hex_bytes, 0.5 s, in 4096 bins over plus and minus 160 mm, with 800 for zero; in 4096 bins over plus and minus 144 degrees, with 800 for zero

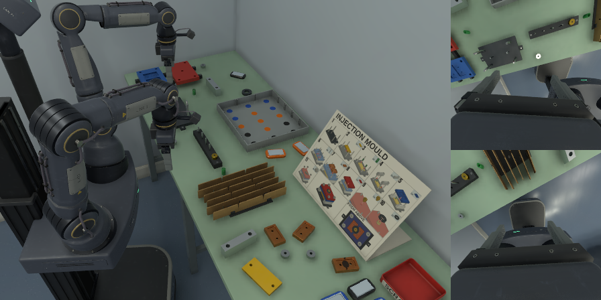R -171 789 847, 0 100 0, 4 0 -100, 92. L -210 751 1275, 0 100 0, 6 0 -100, 110. Base. Camera 1058, 0 67 74, 100 0 0

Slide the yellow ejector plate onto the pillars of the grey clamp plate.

BAFB9AA348008038C845D800800800800800800000800800800
